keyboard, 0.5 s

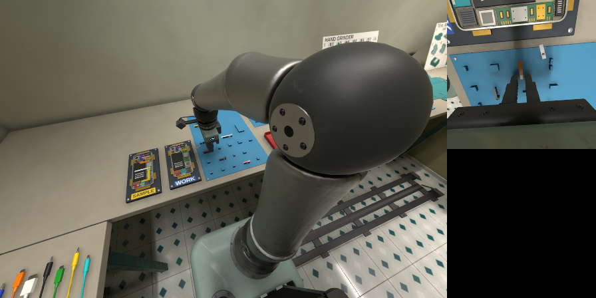R -54 457 397, 1 100 1, -33 0 94, 13. Camera 485, 0 76 65, 100 0 0

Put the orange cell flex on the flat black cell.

> f4 k1 x4
